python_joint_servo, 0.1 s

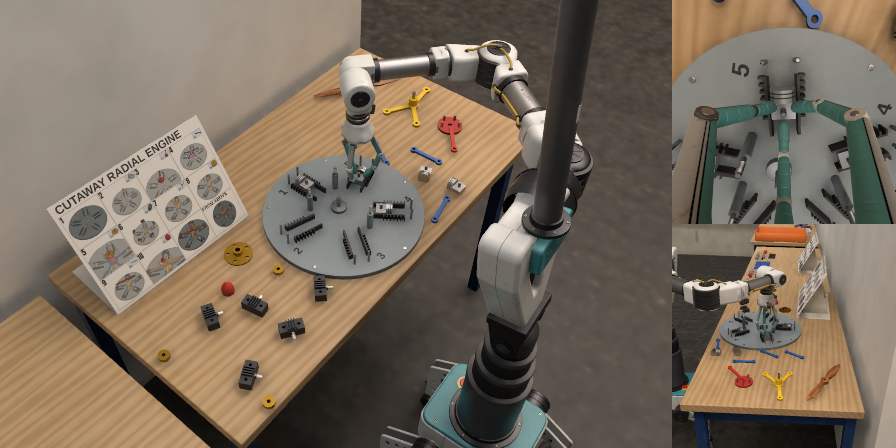R joints 97 46 -90 92 -91 92 65, 570 -190 44, -1 -4 -100, -95 32 0, 21, tips 0 -17 200, 15 9 200, -15 8 200. Torso joints 251. Base. Camera -163 893 1346, 39 -52 -76, -80 -59 -1
arm.servo_j([1.701, 0.802, -1.571, 1.613, -1.593, 1.608, 1.141])
arm.gripper.move(0.021)
arm.move_thumb(0.000, -0.017, 0.200)
arm.move_index(0.015, 0.009, 0.200)
arm.move_middle(-0.015, 0.008, 0.200)
torso.move(0.251)
base.move(0.000, 0.000, 0.000)

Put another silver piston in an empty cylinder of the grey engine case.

arm.servo_j([1.711, 0.803, -1.566, 1.613, -1.585, 1.620, 1.140])
arm.gripper.move(0.016)
arm.move_thumb(0.000, -0.014, 0.199)
arm.move_index(0.010, 0.005, 0.198)
arm.move_middle(-0.010, 0.006, 0.198)
